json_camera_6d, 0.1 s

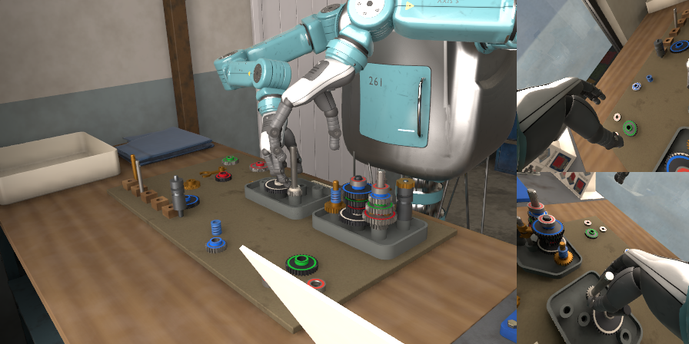R 71 7 954, 41 85 32, -47 51 -72, 26, tips 16 17 125, 15 74 125, 7 43 74. L 78 -41 721, 7 94 35, 94 -17 28, 79, tips 15 0 124, 24 -94 125, 6 -94 125. Base. Camera 1227, -6 -94 -34
{"right": {"position": [0.071, 0.007, 0.954], "rotation": [0.778, -0.144, -0.611, -0.474, 0.505, -0.721], "gripper": 0.026, "thumb": [0.016, 0.017, 0.125], "index": [0.015, 0.074, 0.125], "middle": [0.007, 0.043, 0.074]}, "left": {"position": [0.078, -0.041, 0.721], "rotation": [-0.321, -0.309, 0.896, 0.945, -0.170, 0.280], "gripper": 0.079, "thumb": [0.015, 0.000, 0.124], "index": [0.024, -0.094, 0.125], "middle": [0.006, -0.094, 0.125]}, "base": [0.000, 0.000, 0.000]}

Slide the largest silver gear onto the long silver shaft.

{"right": {"position": [0.068, -0.035, 0.939], "rotation": [0.778, -0.144, -0.612, -0.473, 0.507, -0.721], "gripper": 0.024, "thumb": [0.016, 0.019, 0.125], "index": [0.015, 0.073, 0.126], "middle": [0.007, 0.043, 0.074]}, "left": {"position": [0.078, -0.040, 0.722], "rotation": [-0.320, -0.309, 0.896, 0.945, -0.170, 0.280], "gripper": 0.079, "thumb": [0.015, 0.000, 0.124], "index": [0.024, -0.094, 0.126], "middle": [0.006, -0.094, 0.125]}, "base": [0.000, 0.000, 0.000]}
